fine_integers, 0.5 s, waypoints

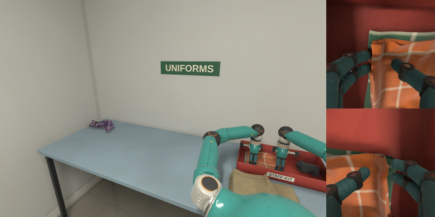R 654 -65 46, 7 0 -100, -100 1 -7, 30, tips 0 -25 146, 12 23 147, -12 23 147. L 657 73 42, 14 0 -99, 99 0 14, 31, tips 0 25 146, 12 -23 146, -12 -23 147. Base. Camera -457 116 735, 84 44 -32, 46 -89 -3
65371,-6508,4559,-21782,21948,-698,3040,0,-2456,14571,1152,2289,14691,-1151,2298,14672,65678,7313,4167,21518,21436,1456,3052,0,2452,14568,1151,-2318,14646,-1151,-2302,14677,0,0,0

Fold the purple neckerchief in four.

61524,-8565,15838,-21481,21622,-1433,3087,0,-2529,14499,1151,2301,14699,-1151,2385,14664,61810,10191,15780,23130,19636,1761,3091,0,2453,14553,1152,-2292,14632,-1151,-2392,14681,12,17,0
